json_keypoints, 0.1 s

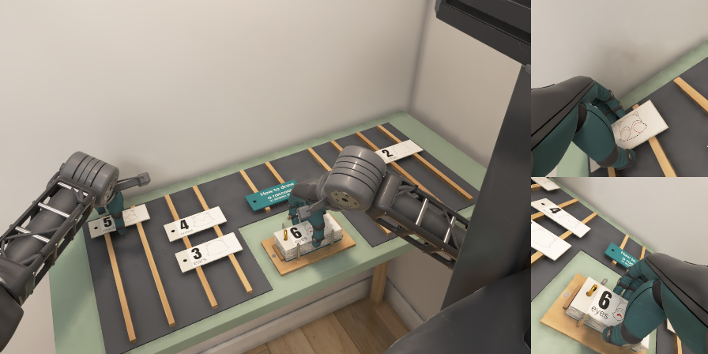R 513 -25 864, 1 3 -100, 99 11 1, 48, tips 15 14 125, 24 77 126, 6 78 125, -10 41 64. L 704 320 840, 2 0 -100, -99 -12 -2, 47, tips 15 -15 125, 24 -77 126, 6 -77 126, -10 -40 66. Base. Camera -22 193 1469, 75 -20 -63, -31 -95 -6
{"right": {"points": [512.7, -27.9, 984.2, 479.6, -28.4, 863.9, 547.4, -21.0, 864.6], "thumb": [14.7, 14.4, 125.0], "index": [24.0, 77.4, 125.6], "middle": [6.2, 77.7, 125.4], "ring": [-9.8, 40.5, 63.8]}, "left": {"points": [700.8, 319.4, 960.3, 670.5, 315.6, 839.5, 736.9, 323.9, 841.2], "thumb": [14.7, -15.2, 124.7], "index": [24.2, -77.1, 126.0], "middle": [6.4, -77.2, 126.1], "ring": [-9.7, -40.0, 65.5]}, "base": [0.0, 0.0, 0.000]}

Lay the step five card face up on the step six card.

{"right": {"points": [513.6, -29.0, 1001.2, 477.2, -29.8, 880.9, 551.7, -21.7, 881.6], "thumb": [14.7, 10.4, 125.0], "index": [24.0, 82.4, 125.6], "middle": [6.2, 82.7, 125.4], "ring": [-9.8, 40.6, 63.7]}, "left": {"points": [700.5, 319.2, 960.7, 672.4, 315.7, 840.0, 734.5, 323.4, 841.5], "thumb": [14.7, -16.2, 123.7], "index": [23.2, -78.1, 125.0], "middle": [6.4, -78.2, 125.1], "ring": [-9.7, -39.9, 65.6]}}
